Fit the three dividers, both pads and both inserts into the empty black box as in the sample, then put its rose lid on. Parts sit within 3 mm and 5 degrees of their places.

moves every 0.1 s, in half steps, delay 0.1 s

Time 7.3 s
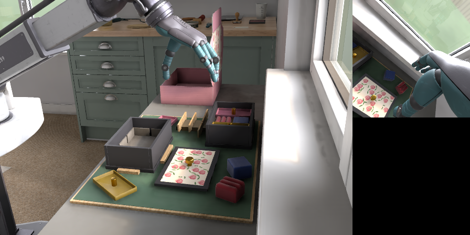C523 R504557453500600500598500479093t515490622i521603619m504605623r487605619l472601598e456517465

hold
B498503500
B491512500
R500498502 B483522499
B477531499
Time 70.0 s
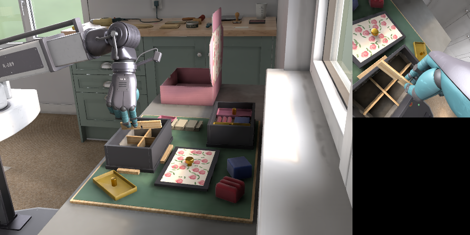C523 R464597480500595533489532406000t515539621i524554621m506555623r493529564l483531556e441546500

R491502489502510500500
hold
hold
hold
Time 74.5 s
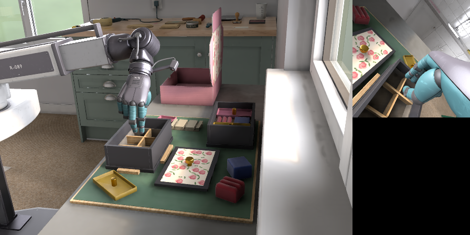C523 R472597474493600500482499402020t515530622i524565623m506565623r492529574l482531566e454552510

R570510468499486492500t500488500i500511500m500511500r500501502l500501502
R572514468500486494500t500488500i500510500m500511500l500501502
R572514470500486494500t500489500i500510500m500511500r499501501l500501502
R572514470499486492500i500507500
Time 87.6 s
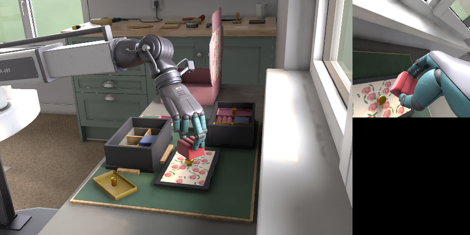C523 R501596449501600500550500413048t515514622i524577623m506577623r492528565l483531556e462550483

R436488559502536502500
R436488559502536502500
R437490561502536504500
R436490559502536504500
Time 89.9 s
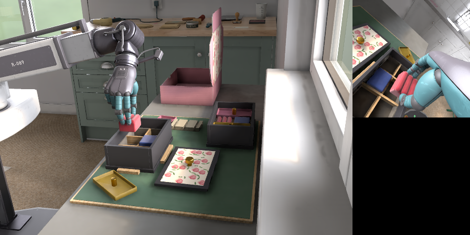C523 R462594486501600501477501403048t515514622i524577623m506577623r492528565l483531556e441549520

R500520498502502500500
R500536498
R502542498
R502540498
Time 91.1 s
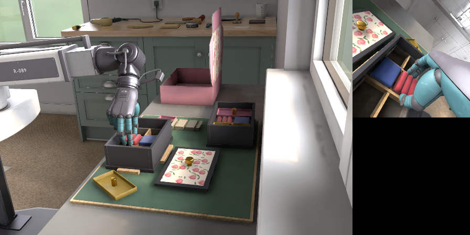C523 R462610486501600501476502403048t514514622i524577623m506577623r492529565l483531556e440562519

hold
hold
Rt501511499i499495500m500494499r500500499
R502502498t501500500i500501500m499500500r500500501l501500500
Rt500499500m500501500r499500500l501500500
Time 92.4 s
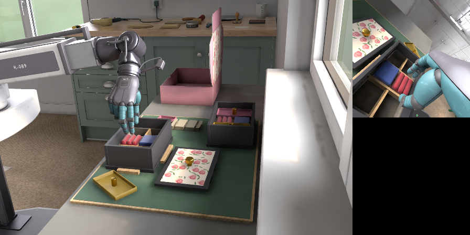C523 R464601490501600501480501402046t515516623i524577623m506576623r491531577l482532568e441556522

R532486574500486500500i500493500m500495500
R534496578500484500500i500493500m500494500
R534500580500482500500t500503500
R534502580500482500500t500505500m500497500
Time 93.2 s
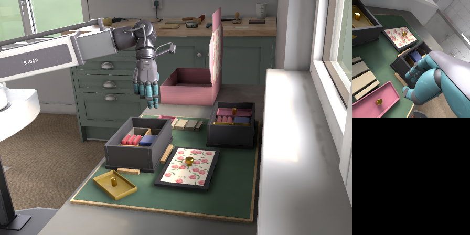C523 R478599525500600499503499400019t515530622i523564622m506564622r491531578l482532570e448553550

R522532552502490500500
R515538533502494500500
R509536515
R504524504
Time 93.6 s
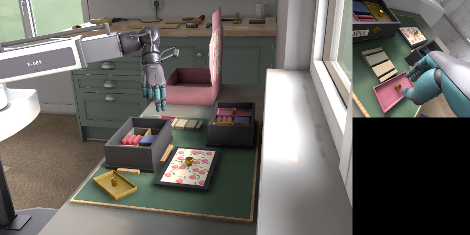C523 R482606535500600499510499400021t515530622i523565623m506565623r491531578l482532570e450558559

hold
hold
hold
R500500496500498500500
R500502496
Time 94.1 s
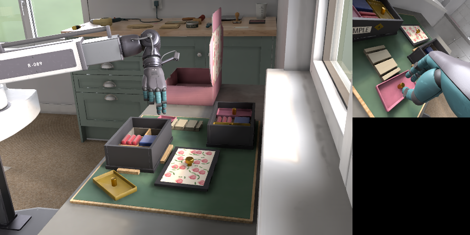C523 R482608535500600500510500400021t515530622i523565623m506565623r491531578l482532570e451561560

R502512498
R502524498
R502528496
R500526496500500498500t500503500i500498500m500498500
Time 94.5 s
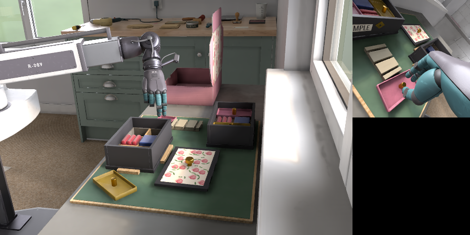C523 R482611535500600499511499401021t515530622i523565623m506565623r491531578l482532570e450563560

R500524498t500506500i500494499m500495500
R500522498m500495500
R502514498t500505500i500496499m500495500
Rt500505500m500495500
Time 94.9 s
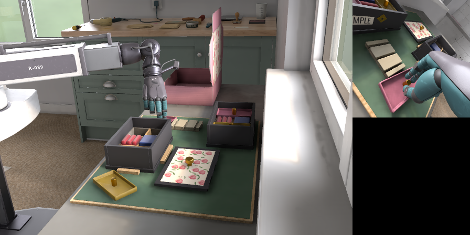C523 R482616535501600499511499401012t515534622i524561622m506561623r491531578l482532570e450568560

Rt500505500m500495500
Rt500500499m500500499
Rm500500499
hold
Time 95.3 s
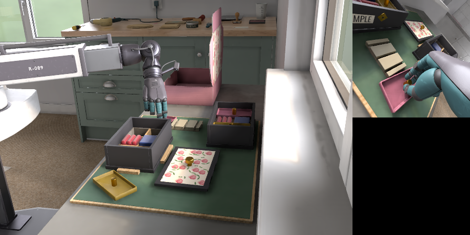C523 R482617534501600499511499401007t515537623i524559622m506558624r491531578l482532570e450568560

Rt500505499i500504501m500497500
Rt501508498i500502501m500496499r500499496l501500498
Rt500507498i500502500l501499496
Rt500504499r500499496
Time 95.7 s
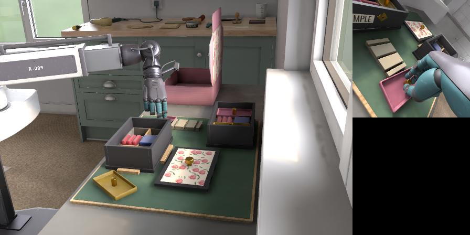C523 R482617534501600499511499401007t516538622i524562623m506558623r491531578l482532569e450568560

Ri500499499m500496498r500499496l501500497
Rr500499496l501500498
Ri500499500r500499496
hold
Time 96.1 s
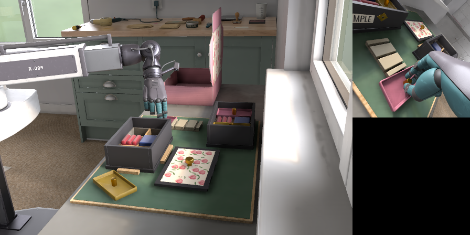C523 R482617534501600499511499401006t516539622i524562622m506557623r491530573l483531565e450568560

R500496498
R500474498
R502450498502498500500t499504499i499498500m500498500r500500497l501500500
R502428494502494500500
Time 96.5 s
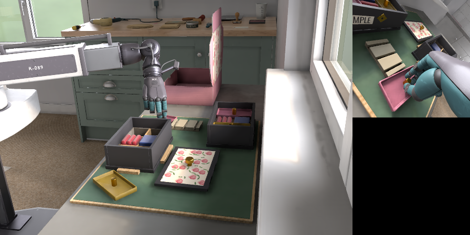C523 R482615534501600499511499401005t516539622i524563623m506556622r491529572l483531564e450566560

R497418488502488500500t499505498i499497499l501500500
R494432480502478500500t500506498m500498499r500500497l500500499
R494452474502468498500i500496499
R494474472504464498500r500500497
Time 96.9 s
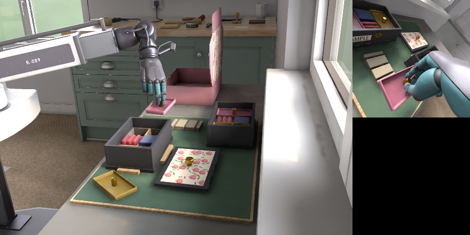C523 R481599532501600501520501402004t515540622i523563623m506556623r492529571l483531562e447553556

R494490470504464500500l501500500
R494496470504466500500
R494496470504466498500
R494496472504464500500
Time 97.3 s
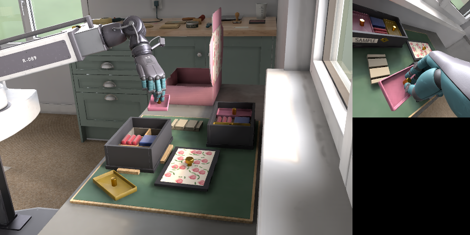C523 R480595527501600504546503411004t515540622i524562623m507555622r492529569l483531561e439550547

R494498472504464500500
R494498470504466500500
R494496470504466500500
R494496470504464500500
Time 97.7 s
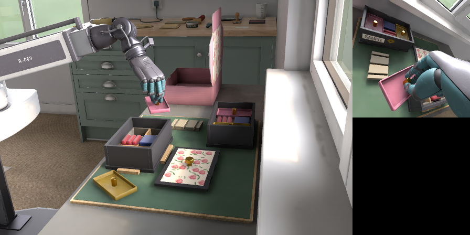C523 R478595521499600507568506427004t515540622i524562623m507555622r492529569l483531561e433549537

R494496472504464502500
R494496472504464502500
R494496470504466502500
R494498470504466502500
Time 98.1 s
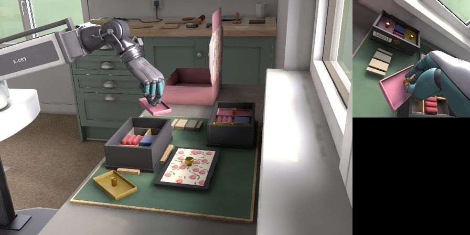C523 R477594515496599510585509448004t515540622i524562623m507555622r492529569l483531561e429548527

R494498472502464502500
R496498472502464502500
R496496472504466504500t502505498i499496499r500500498
R494496472504466504500
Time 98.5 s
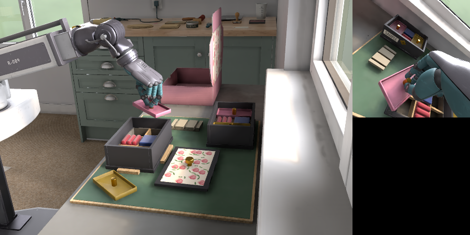C523 R475593509492599510596511473004t515540622i524562623m507555622r492529569l483531561e429547516

R494498472502464502500
R494498472502464504500
R496498472502464504500
R496496472500466504500t500504499m500499500
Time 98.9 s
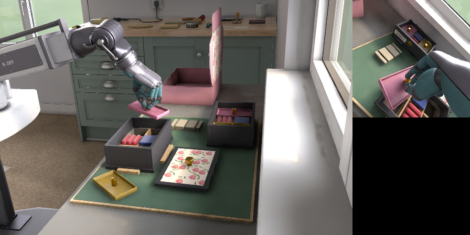C523 R473593504487599510599514500004t516540621i524563623m507555622r492529569l483531561e430546505

R496498476500468504500
R497510482502476504500
R497520486502484502500m499500500r499500500l501501502
R499514492
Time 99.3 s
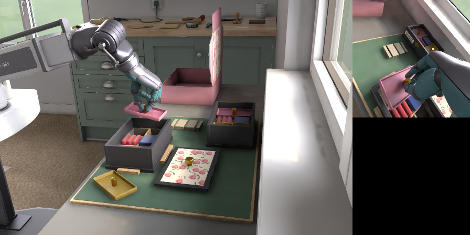C523 R472593499482598507596516523004t516540622i524562623m507555622r492529569l483531561e434546496

hold
hold
R500510500496496504500
R502518500496492506500
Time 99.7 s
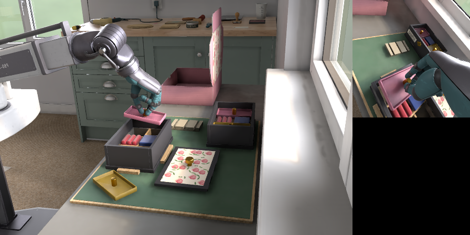C523 R472595498482598507595516526004t515540622i524562623m506555623r492530570l483531562e434547495

R504522498
R506524498498498502500
R506520498498500500500
R504516500498500494500
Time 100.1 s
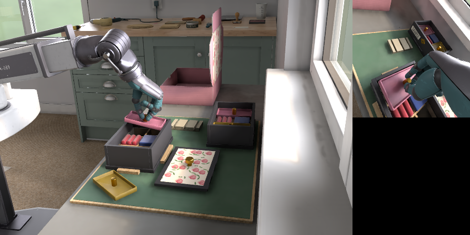C523 R472599497478598504594520529004t515540622i524562623m506555623r492530570l483531562e436550495

R498514500497500486500
R496514502496500480500
R494512504494500476500
R494514504494502478500i499498500m501499500r500500499l501500502
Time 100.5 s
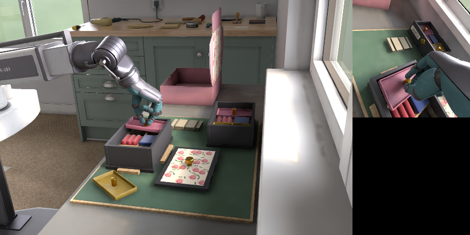C523 R472603498487599502595512529004t515539622i524562622m506555622r492530570l483531562e432554497

R496520504497502488500
R500526500500500496500
R502518498
hold
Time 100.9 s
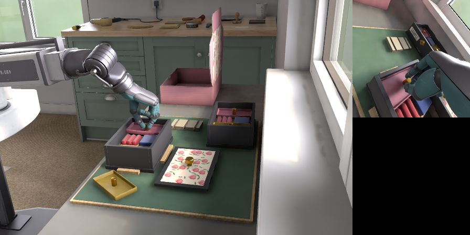C523 R472607498498600499596503528004t515540622i523563623m506555623r492530570l483531563e426560499

hold
Rt501504499r500500499l500500501
R502504500t500501500i500499500r500500499l500500501
Rt500499500i500501500m500501500r499500500l501500500
Rr499500500l501500500
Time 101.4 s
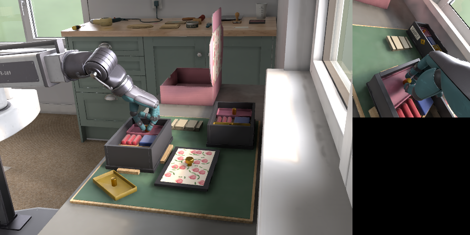C523 R472608498498600499596502528005t515539622i524563623m506555623r492530570l482531563e426560499

Ri500501500m500502500r501500500
R500496500t500499500i500501500m500502500r501500500
R500478498t500497500i500503500m500504500
R500456494500502500500t500493500i500505500m500508500r499500502l500501502
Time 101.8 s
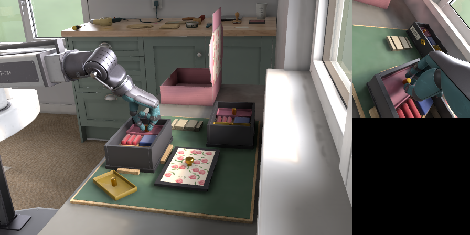C523 R472607498498600499596503528008t515538622i524564623m506557623r492530571l483531563e425560499

R494442478500508500500i500504500r499501503l500501505
R489442457500514500500t500498500i500499500m500502500l500501506
R481464433500522500500t500497500i500501500m500502500r500501503l500501505
R477490416500526500500i500500499r500501503l500501502
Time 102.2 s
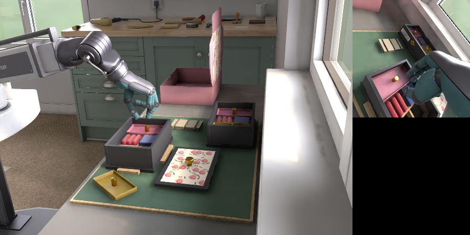C523 R470596492498600500598502520018t515532622i524567623m506563623r492531575l482531567e424551496

R475506410500530500500i500499500l500501502
R473514408500532498500l500501502
R473516408500532498500i500497500r500500501
R473516408498530500500
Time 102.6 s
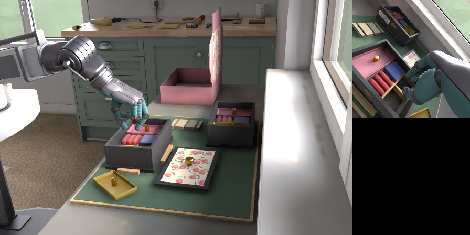C523 R464597472499600501600501498021t515530622i524567623m507565623r492532577l482532569e418551485

R473518408498530500500l500500501
R475520408498532500500
R475524414498530500500
R478530423498526500500
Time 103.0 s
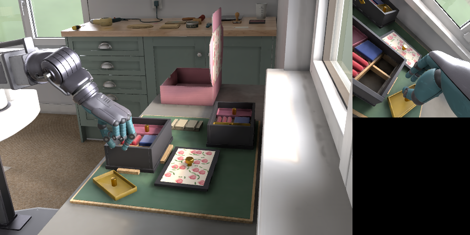C523 R458601453499600501597501475020t515530622i524565623m507565623r492532578l482532570e413554474

R486536449498518500500
R494538474498510500500
R499524492
R502508498
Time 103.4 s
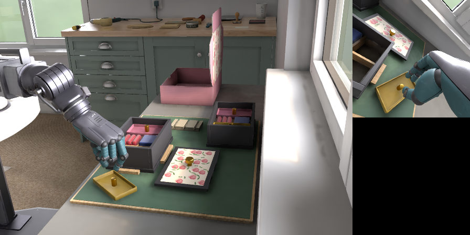C523 R455608443500600501593500464020t515530622i524565623m507565623r492532578l482532570e411560467

hold
hold
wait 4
R500514502
R500528502502500500500
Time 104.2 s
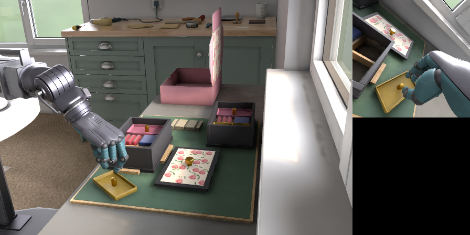C523 R455608443500600500593500464020t515530622i524565623m507565623r492532578l482532570e411561467

R500530500
R500528500t500502500i500499500m500499500
R500526500t500505500i500496500m500496500
R500522500t500505500
